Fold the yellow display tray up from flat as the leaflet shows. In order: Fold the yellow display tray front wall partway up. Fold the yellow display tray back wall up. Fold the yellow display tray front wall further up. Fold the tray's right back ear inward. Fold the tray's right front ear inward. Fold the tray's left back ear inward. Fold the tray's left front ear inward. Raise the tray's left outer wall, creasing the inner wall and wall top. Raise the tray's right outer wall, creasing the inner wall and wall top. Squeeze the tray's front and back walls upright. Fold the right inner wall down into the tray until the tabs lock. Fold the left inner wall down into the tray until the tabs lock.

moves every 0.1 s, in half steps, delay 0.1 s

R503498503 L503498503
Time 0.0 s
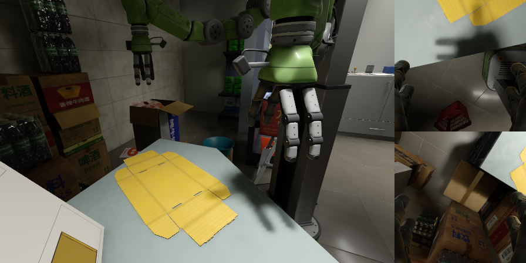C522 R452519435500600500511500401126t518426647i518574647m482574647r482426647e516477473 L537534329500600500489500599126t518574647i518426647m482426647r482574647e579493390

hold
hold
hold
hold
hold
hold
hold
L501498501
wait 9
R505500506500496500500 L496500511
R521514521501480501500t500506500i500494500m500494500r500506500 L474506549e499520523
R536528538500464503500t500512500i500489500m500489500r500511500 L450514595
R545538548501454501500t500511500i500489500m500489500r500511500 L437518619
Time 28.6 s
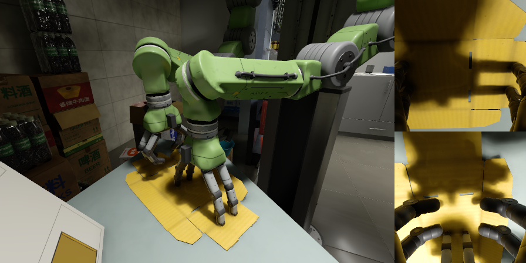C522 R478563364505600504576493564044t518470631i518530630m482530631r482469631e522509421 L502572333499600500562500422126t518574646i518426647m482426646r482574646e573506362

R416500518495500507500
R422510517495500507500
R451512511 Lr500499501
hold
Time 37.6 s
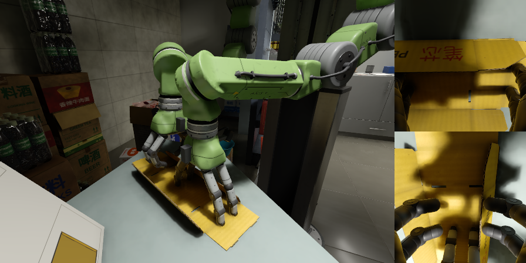C522 R481565359493599493576510564048t518470631i518534630m482534631r482470630e528514426 L502572333499600500562500421126t518575647i518426647m482426647r482574647e573506362

R429486513507500495500i500499501m500498500
R420500517507500493500i500502501m500502500
R420510517507500493500
R419514515507500493500 Li500507502
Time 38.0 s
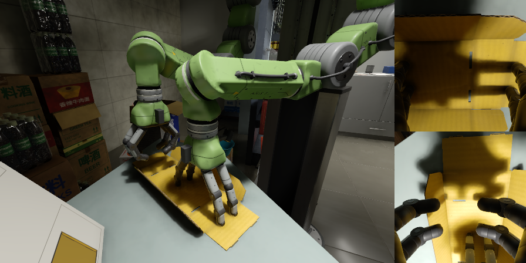C522 R468561361496600497577505564043t518470631i518528630m482528630r482470630e519509421 L502572333499600500562500421126t519575647i518426647m482426647r482574647e573506362

R437512512i500501500 Lt500495501
R467506506m500501500 Lm500503501
hold
Lt500494502
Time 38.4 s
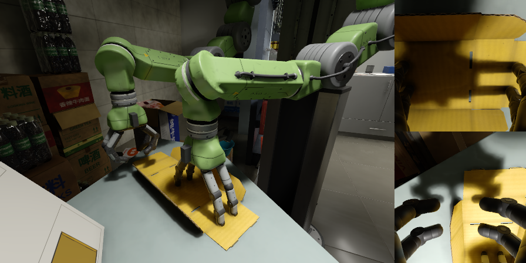C522 R455563363500600500577500564044t518470631i518530631m482530630r482470630e510504417 L502572333499600500562500421126t519575646i518426646m482426647r482575646e574506362

R504500497500500500500
R502500498
Lt500494503
R497516494t500506499i500494500m500495500r500505500
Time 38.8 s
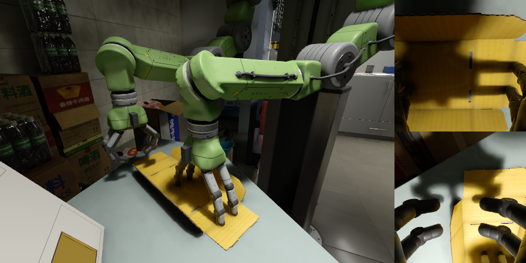C522 R455563363500600499577500564044t518470631i518530631m482530630r482470630e510505417 L502572333499600500562500421126t519575646i518426646m482426646r482574646e574506362

R492542487500498500500i500490500m500490500r500510500 Lt500493503i500507503
R501550494t500505500i500495500r500507500 Lr500497501
R523532514t500503500i500495500m500495500r500505500
R542512529i500497500m500497500r500503500
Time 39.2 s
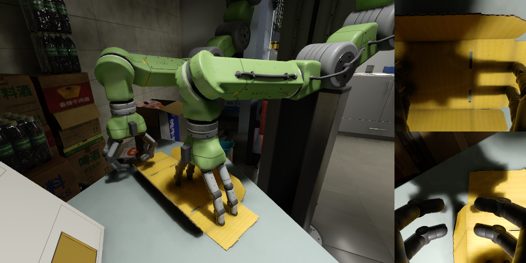C522 R455570362500600500576500565032t518475630i518523631m482523630r482477631e509505416 L502572333499600500562500421126t519575646i518426647m482426646r482574646e574506362

R550500529t500502500
R548496518t500503500r500501500
R543498502t500500499i500497499m500498499r500503498
R539500489t500504497i500491495m500491496r500510495
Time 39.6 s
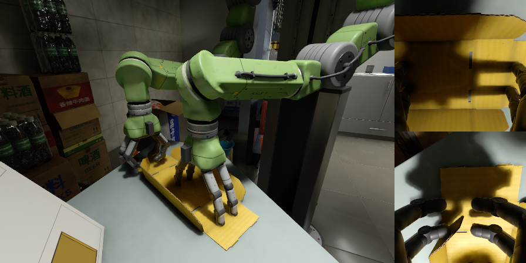C522 R464570367500600499576501564026t518478631i518520630m482520630r482478631e517511423 L502572333499600500562500421126t519575646i518426647m482426646r482574646e574506362

R533500482t500510495i500483492m500483492r500518491 Lt499493502
R523494481i500485493r500516493
R512482488t500498503i500508504m500508504r500493504
R497468496r500485508
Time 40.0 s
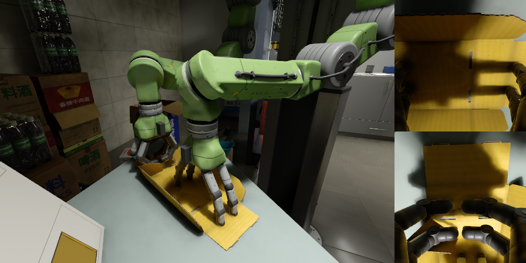C522 R471570365500600499577501564004t518486626i518507624m482507624r482492624e521512423 L502572333499600500562500421126t518575646i518426647m482426646r482574646e573506362

R486454503r500482508 Lm500503502
R497460525m500505502r500489504 Lt500493503
R525484558r500498500 Li500508503
R549506587r500503499
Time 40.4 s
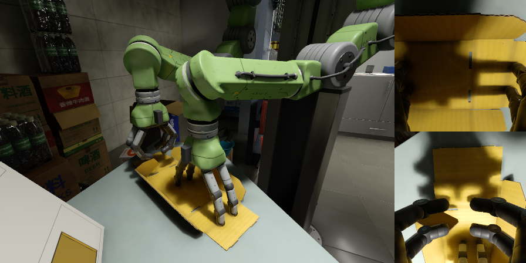C522 R470562366500600499576501565023t518480631i518520630m482520631r482476632e520510424 L502572333499600500562500421126t518574646i518426646m482426647r482574646e574506362

R559512597r500505498
R544524575
R521548535
R491554494
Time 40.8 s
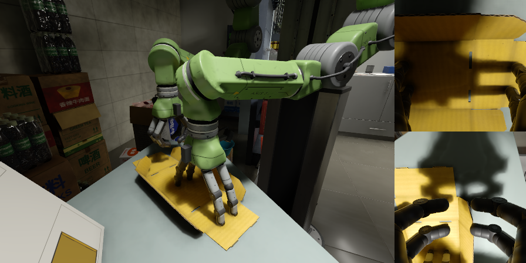C522 R480564383499600498576502565024t518480631i518520630m482520631r482479631e532515438 L502572333499600499562500421126t518574647i518426647m482426647r482574646e574506362

R468536467 Lm500504501
R459514457
R465500454 Lr500498502
R477494455
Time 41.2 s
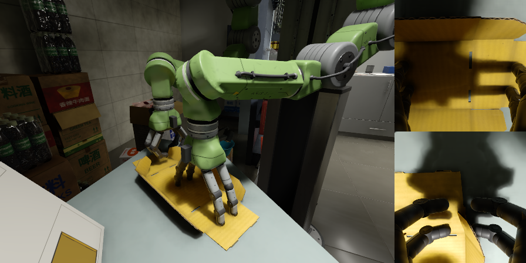C522 R475571379500600500576500565024t518480631i518520630m482520631r482480631e528516434 L502572333499600499562500421126t518574647i518426647m482426647r482574646e574506362

R492494457
R503498461m500499499 Lr500497501
R511498463 Lm500503501
R513494473
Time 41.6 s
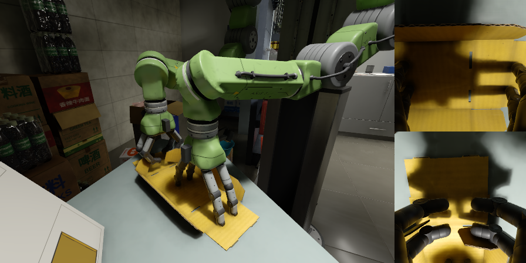C522 R473570371500600500576500565024t518480631i518520630m482520631r482480631e524514428 L502572333499600499562500421126t519575647i518426647m482426647r482574647e574506362

R510484486
R502468502
R498454513
R505462495
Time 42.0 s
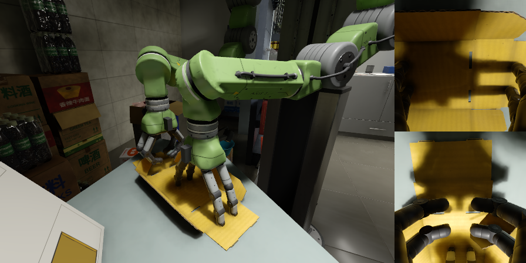C522 R475567368500600499576500565024t518480631i518520630m482520630r482480631e524513426 L502572333499600499562500421126t519574647i518426647m482426646r482574647e574506362

R524490455
R532528433 Lr500497500
R526566444 Lt499493503
R515576469
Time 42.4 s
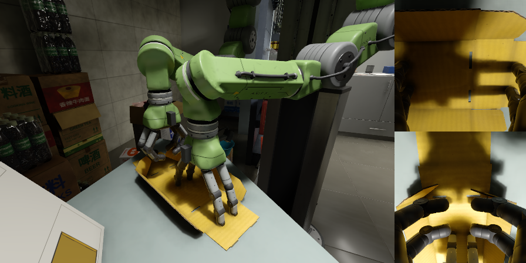C522 R478564361500600500576500565024t518480631i518520630m482520630r482480631e523511422 L502572333499600499562500421126t518575647i518426647m482426646r482574647e574506362

R506558489
R500536498 Li500508503
R498526500 Lt500493502
R500526502
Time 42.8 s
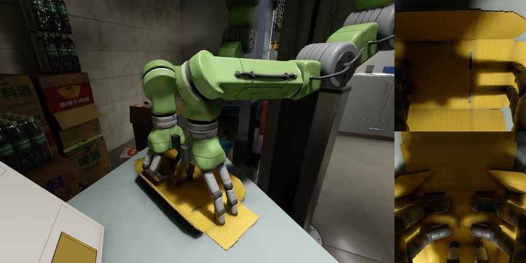C522 R480575357500600500576500565023t518481630i518520630m482520630r482481630e523513420 L502572333500600500562500421126t518574647i518426647m482426646r482574646e573506362

Rm500500501r500499501 Lr500497502
Ri500499502m500500502 Lt500494502r500498502
Rt500500501i500498501m500499501r500502500
Rt500503499i500495499m500495499r500506498
Rt500505498i500491497m500491497r500509496 L509508502t501492501i500508501m500507501r500494500
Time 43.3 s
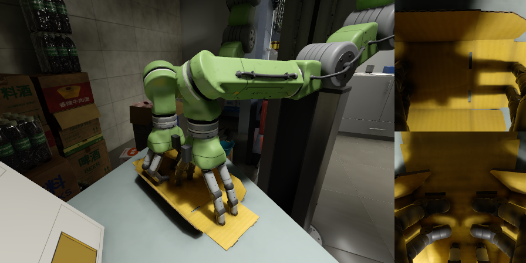C522 R480576357499600499576501564024t518481629i518521629m482520629r482481629e523513420 L502572333499600499562500421126t518574647i518426647m482426646r482574647e573506362

Rr500508497 L509468502t501488500i500512500m500512500r500489499
Rt500503501i500495500m500495500r500503500 L506440499t501489500i500512500m500512500r500489500
Rt500499503i500500503m500501503r500498503 L503434493t500492499i500510499m500510499r500490499
Rt500497504i500502504m500503504r500495504 L504448487500510500500t500494500i500510500m500511500r500489500
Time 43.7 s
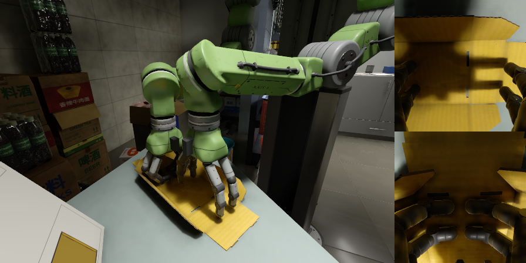C522 R479577356499600499576501565010t518486626i518513625m482512625r482489625e523513420 L503566333500600500562500421110t519563647i518437647m482437647r482564647e575505362

Rt500496504i500504504m500505504 L502460477500530500500t500495500i500511500m500512500r500489500
Rt500496503r500494503 L496470466500550500500t500494500i500511500m500512500r500488500
Rt500496503i500506503m500506503r500494503 L492480459500566498500t500493499i500511498m500512497r500488498
Rr500494503 L492488457500578498500t500492500i500511494m500512492r500488494
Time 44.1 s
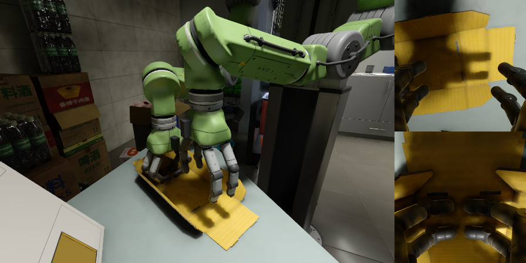C522 R479576356499600499576502565010t518485627i518512626m482512626r482488627e524513420 L503557329499600500545500411091t519556647i518449647m482450647r482551647e573500360

Ri500507504m500507504 L492494455500582500500t500492500i500512488m500513487r500488488
Rt500495504 L490502455500582500500t500492498i500513486m500512487r500488486
L490508455500582500500t500491494i500511489m500511491r500489489
L490512457498582500500t500491491i500511495m500510496r500489495
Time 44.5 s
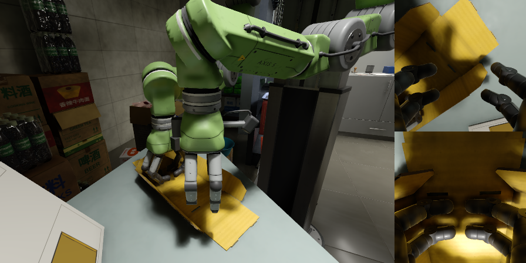C522 R479576356499600499576501564012t518485627i518513626m482513627r482486627e524513420 L501556320500600500491500400064t519546646i518465636m482467635r482534636e569496355

Rr500495503 L490518459498580500500t500490488i500510499m500506499r500490499
L491522463498574502500t500489490i500505500m500505500r500495500
L492530469500564502500t500491493i500505500m500505500r500495500
L497542482500544500500t500492497
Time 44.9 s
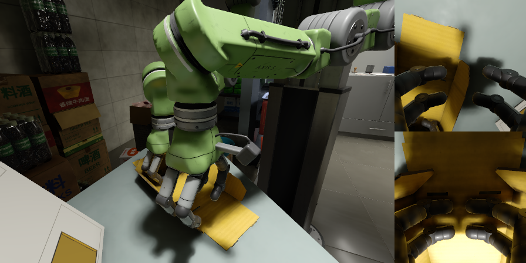C522 R479576356499600499576501564012t518485627i518514627m482514627r482485627e524513420 L499559311500600500438500421039t519532634i518477631m482476631r482523631e565493350

L501554496498522500500t500493499
L515552514t500494500
L530534531t500495500
L538512542t500498499i500506498m500506498r500494498
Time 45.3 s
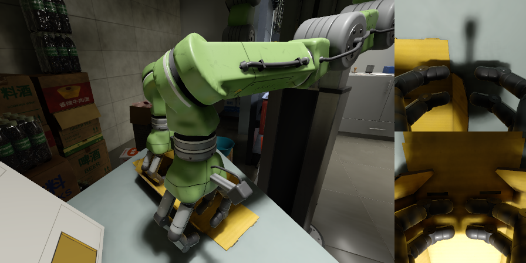C522 R479576356499600499576501564013t518485627i518514627m482514627r482485627e524513420 L499569310501600500423501436027t519523631i518480631m482480631r482520631e564496349

L537500546t500493495i500516492m500515492r500484492
L523496545t500499500i500499500m500499500r500500499
L510496545r500505502
L496498543i500491504m500492504r500505502
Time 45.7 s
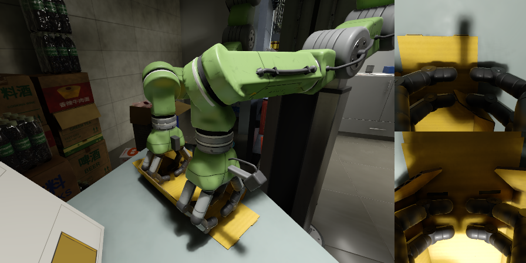C522 R479576356499600499576501565014t518484627i518514627m482514627r482485627e524513420 L506570318500600499424499435012t519517628i518489627m482487628r482516629e573500356

L487500537m500496502r500504502
L484496525m500499500
L490484512r500501500
L498466498
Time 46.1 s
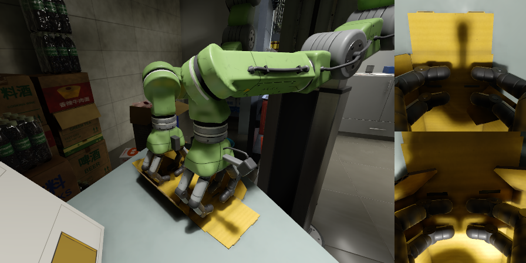C522 R479576356499600499576501564014t518484627i518514627m482515627r482485627e524513420 L505570326500600499424500435023t519520631i518480631m482480631r482521631e574501359

L502454487
L525458493r500499500
L564484515
L594504535
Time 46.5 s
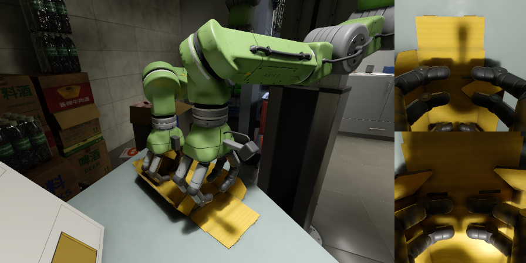C522 R479576356499600499576501564014t518484627i518515627m482515627r482485627e524513420 L506562324500600499424499435023t519520631i518480631m482480630r482522631e575498359

L604512544
L580524534
L537548515
L495552493
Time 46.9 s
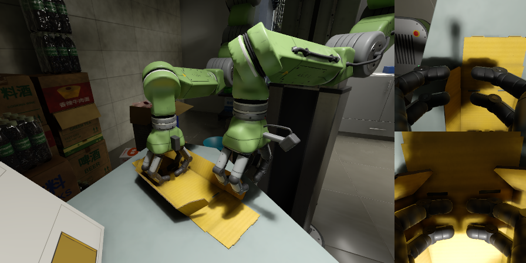C522 R479576356499600499576501565014t518484628i518515627m482515627r482484628e523513420 L525564332499600499424499435023t519520631i518480631m482480630r482521631e593501368

L465534474
L451512466
L450498473
L454494484m500501500
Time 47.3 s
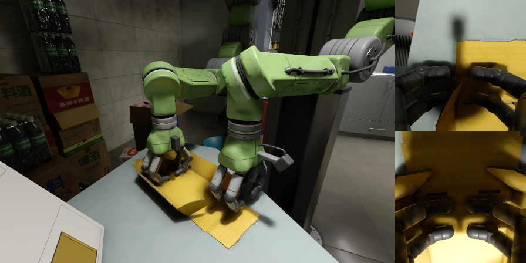C522 R479576356499600499576501564015t518484628i518515627m482515627r482484628e524513420 L520571328500600500424500435023t519520631i518480631m482479630r482521631e587504364

L457494496
L461498509
L467498518
L477494519m500501500
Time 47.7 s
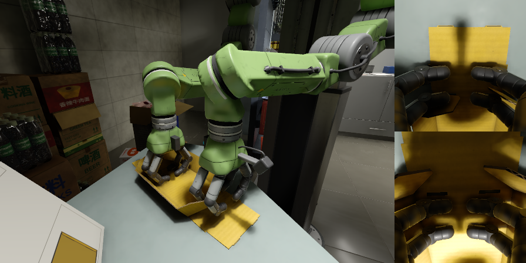C522 R479576356499600499576501564015t518484628i518515627m482515627r482484628e524513420 L511570326500600500424500435023t519520631i518480631m482479631r482521631e579502361

L488482510
L500468502m500501500
L513454495
L515458495
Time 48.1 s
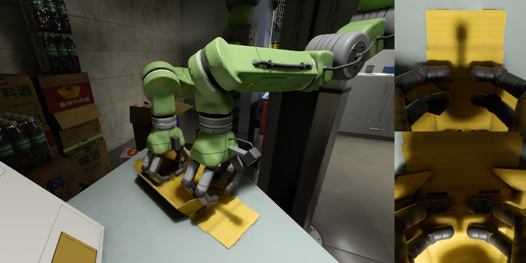C522 R479576356499600499576501564015t518484628i518515627m482515627r482484628e524513420 L508566329500600500424500435023t519520631i518480631m482480630r482521631e578501361

L510478498m500499500
hold
L500500500
hold
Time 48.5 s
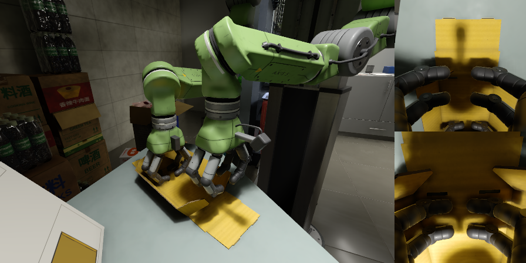C522 R479576356499600499576501564015t518484628i518515627m482515627r482484628e523513420 L510561328500600499424499435023t519520631i518480631m482480631r482521631e580500362

hold
hold
L498502498
hold
hold
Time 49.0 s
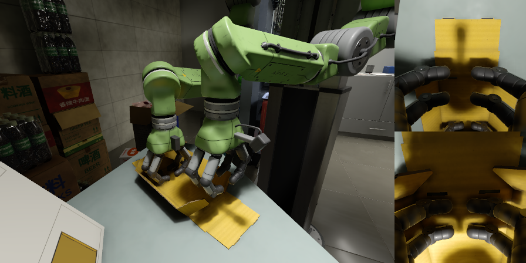C522 R479576356499600499576501564015t518484628i518515627m482515627r482484628e523513420 L510561328500600500424500435023t519520631i518480631m482480631r482521631e579499362

hold
L510496486502470500500t500503500i500497500m500497500r500502500
L517492472504442499500t500509500i500491500m500492500r500508499
L522492463506426501500t500511501i500490500m500490500r500510499
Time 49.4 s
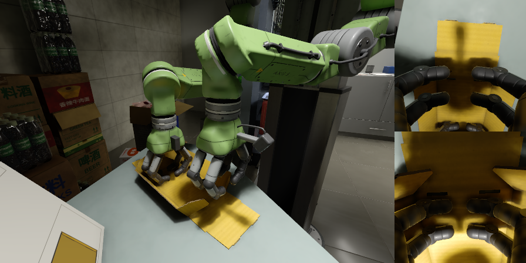C522 R479576356499600499576501564015t518484628i518515627m482515627r482484628e523513420 L511561326500600501433501426026t519521631i518479631m482478631r482521631e579500361

Re500506502 L522496465506426501500t500508501i500492500e506500487
L522504465506426499500r500504500
L520510468506428499500t500501499
L519522470506428499500
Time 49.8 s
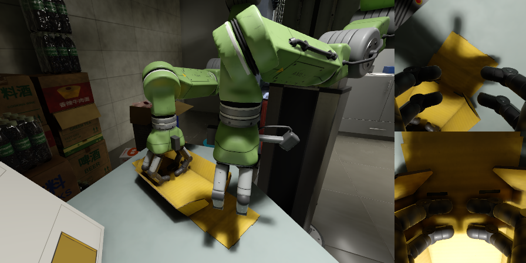C522 R479576356499600499576501564015t518484628i518515627m482515627r482484628e523514420 L516560319499600505480504402045t519531632i518470631m482470631r482530630e581500358

L514528477504426499500
L511534484504426499500
L508538488504428499500
L505540493506428499500
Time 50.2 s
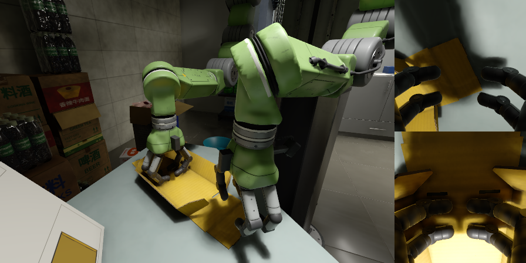C522 R479576356499600499576501564015t518484628i518515627m482515627r482484628e523514420 L518567315496600507532508405045t519531631i518470631m482469631r482530630e582504357

L501542496504432501500
L498540502502456502500
L495534507500482500500
L490518510
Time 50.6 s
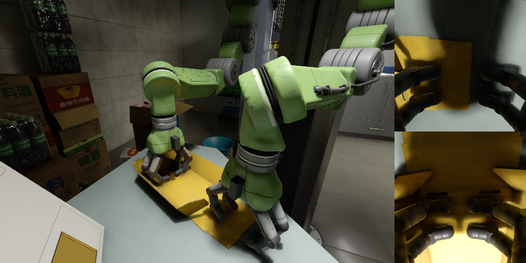C522 R479576356499600499576501564015t518484628i518515627m482515627r482484628e523514420 L519575314493599508565510425045t519531631i518470631m482469631r482530630e583509357

L489510516
L489508518t500500501
L489508518
Lr500501501
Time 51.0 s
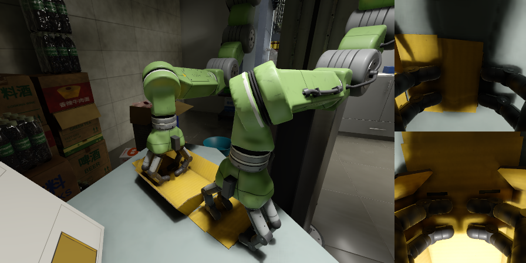C522 R479576356499600499576501564015t518484628i518515627m482515627r482484628e523513420 L516575316493600506566509425046t519532630i518470631m482469631r482531630e582510357

Li500501500m500501500r500499501
L498502509t500495500i500506498m500506498r500493499
L498496509t500492499i500510497m500510497r500489497
L498492509t500491498i500510496m500511496r500487496
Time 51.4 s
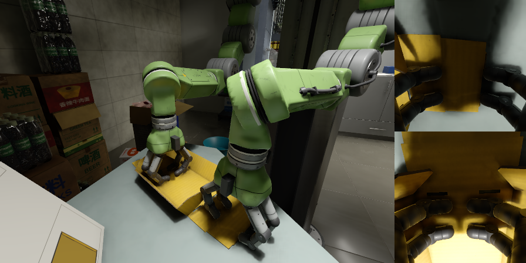C522 R479576356499600499576501564015t518484628i518515627m482515627r482484628e523514420 L516575317494600506565509425045t519534631i518473630m482472630r482533631e582510357

L496488509502500502500t500492498i500505498m500505498r500488496
L494486511t500495499i500499501m500499501r500492498
L492484510i500495502m500495502r500495499
L495482507t500504501i500490503m500490503r500506503
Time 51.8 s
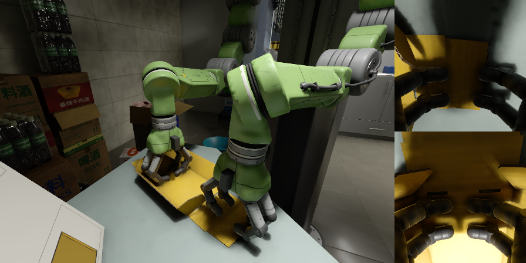C522 R479576356499600499576501564015t518484628i518515627m482515627r482484628e523514420 L515573318493599508565510425032t519527630i518479628m482479628r482524628e582509358

L493480507
L492482510
L490482512
L488482514r500501500
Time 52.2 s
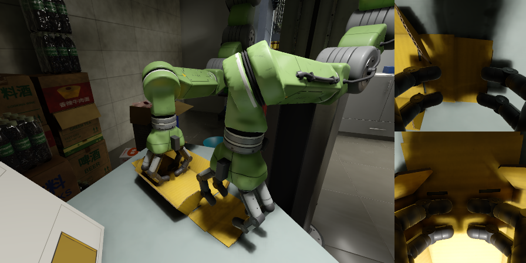C522 R479576356499600499576501565015t518484628i518515627m482515627r482484628e523513420 L514569319493599508565510425045t519531631i518470630m482470630r482529631e582508358

L486484515
L485488517
L486490515
L508492490
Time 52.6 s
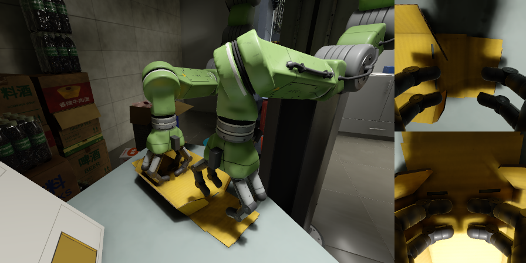C522 R479576356499600499576501565015t518484628i518515627m482515627r482484628e523513420 L511566323493599507565510425045t519531631i518470630m482470630r482530631e581507359

L534496463
L539520456
L529542468
L512550488
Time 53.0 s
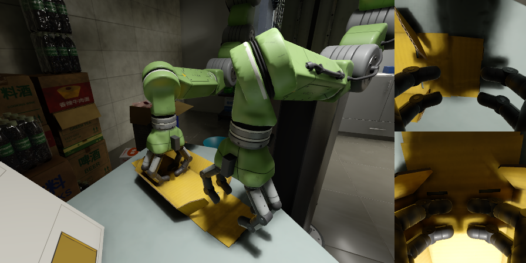C522 R479576356499600499576502565015t518484628i518515627m482515627r482484628e523514420 L517568316493599508565511425045t519531631i518470630m482470630r482530631e582508357

L498542502
L482526522
L470510536
L463502543
